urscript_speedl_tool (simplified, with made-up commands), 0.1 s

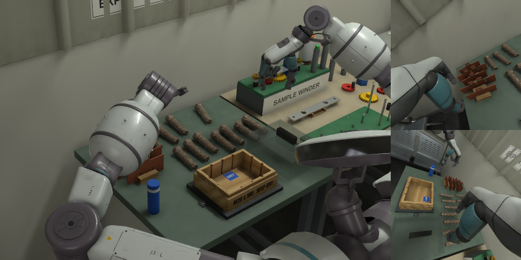R 290 874 1621, 0 100 0, -99 0 -15, 42, tips 22 13 154, 22 97 155, 8 55 93. L -149 932 1378, -3 100 3, 70 4 -71, 38, tips 21 -15 154, 22 -93 155, 8 -54 93. Base. Camera 1126, 2 55 84, 100 -3 0

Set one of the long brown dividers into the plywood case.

right: speedl(in_tool([0.000, 0.000, 0.000, 0.00, 0.00, 0.00]), a=5)
right: rq_move(182)
right: set_thumb([0.000, 0.000, 0.000])
right: set_index([0.000, -0.033, -0.005])
right: set_middle([-0.005, 0.002, -0.013])
left: speedl(in_tool([0.055, -0.078, 0.077, 0.05, -0.02, -0.07]), a=5)
left: rq_move(203)
left: set_thumb([-0.003, -0.031, 0.000])
left: set_index([0.002, 0.038, 0.000])
left: set_middle([0.000, 0.000, 0.000])
set_base([0.000, 0.000, 0.00])
